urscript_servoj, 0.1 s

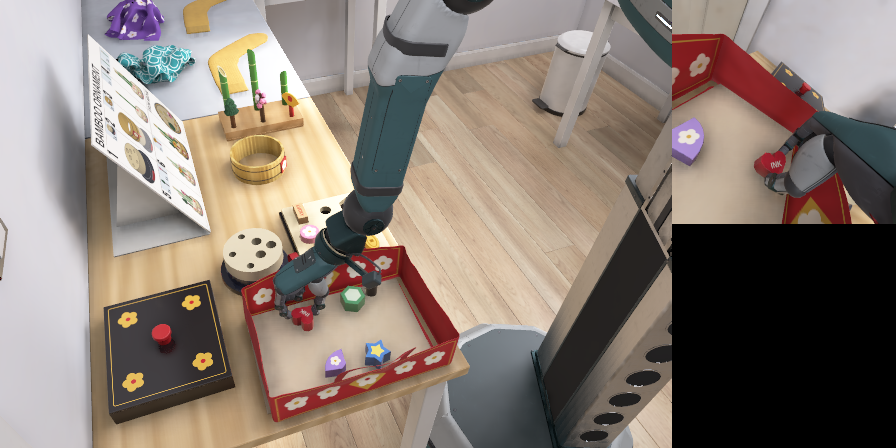R joints -14 101 71 -29 3, 568 148 29, 0 3 -100, 98 21 0, 19, tips 15 22 124, 15 69 126, 7 44 70. Torso joints 979. Base. Camera 479 674 780, 4 -70 -71, -100 -6 0
servoj([-0.2519, 1.7592, 1.2385, -0.5052, 0.0479])
rq_move(204)
set_thumb([0.015, 0.022, 0.124])
set_index([0.015, 0.069, 0.126])
set_middle([0.007, 0.044, 0.070])
set_torso([0.979])
set_base([0.000, 0.000, 0.0000])

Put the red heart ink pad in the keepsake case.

rq_move(243)
set_thumb([0.016, 0.028, 0.124])
set_index([0.016, 0.063, 0.125])
set_middle([0.007, 0.044, 0.067])
set_base([0.000, 0.000, -0.0004])
